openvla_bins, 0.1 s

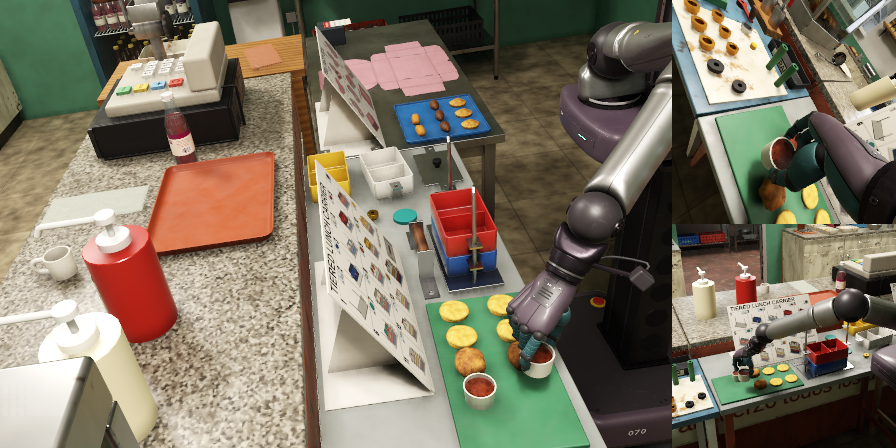R 323 208 997, 7 78 62, -77 44 -46, 29, tips 15 17 124, 15 77 125, 6 45 63, -10 41 57, -22 41 51. Base. Camera 872, -13 -82 -56

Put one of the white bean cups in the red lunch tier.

125 111 124 128 128 128 36 128 128 128 128 128 128 128 128 128 128 128 128 128 128 128 128 128 128
